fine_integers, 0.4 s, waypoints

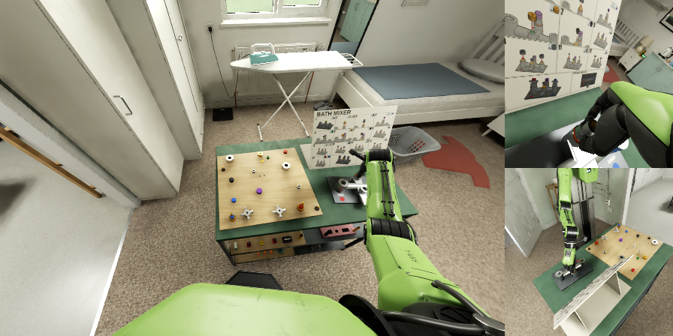R 624 -462 93, 0 0 -100, 69 -72 0, 13, tips 12 28 125, 18 67 125, 6 44 70, -10 42 62. Base. Camera 124 6 734, 60 5 -80, 9 -100 0
62371,-46166,9260,29162,11675,24,1276,1231,2806,12490,1769,6732,12506,648,4431,6978,-999,4158,6165,0,0,0

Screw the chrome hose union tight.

62355,-46117,9315,29169,11666,21,2004,1402,2259,12456,1574,7308,12496,647,4430,6899,-998,4153,6100,1,0,0
